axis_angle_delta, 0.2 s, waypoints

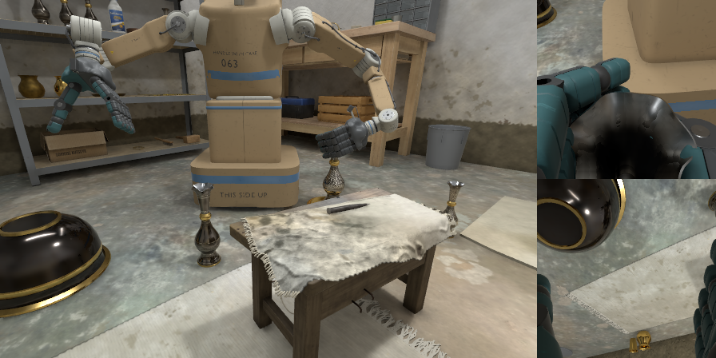R 597 -384 430, 34 6 -94, -17 99 1, 156, tips 0 -96 181, 43 93 184, 14 93 184, -14 93 184, -43 93 184. L 220 348 292, -10 -91 -39, -100 10 2, 0, tips 0 8 176, 43 -7 182, 14 -7 182, -14 -7 182, -43 -7 182. Camera 1370 154 525, -95 -4 -32, -4 100 -1

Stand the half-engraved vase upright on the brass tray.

right position: 0.0 0.0 0.0; thumb: 0.0 0.0 0.0; index: 0.0 0.0 0.0; middle: 0.0 0.0 0.0; ring: 0.0 0.0 0.0; little: 0.0 0.0 0.0
left position: -0.1 -0.1 -1.2; rotation: -0.13 0.00 -0.99 0.5; thumb: 0.0 -1.1 -0.5; index: 0.0 0.5 -0.2; middle: 0.0 0.6 -0.2; ring: 0.0 0.5 -0.2; little: 0.0 0.5 -0.2
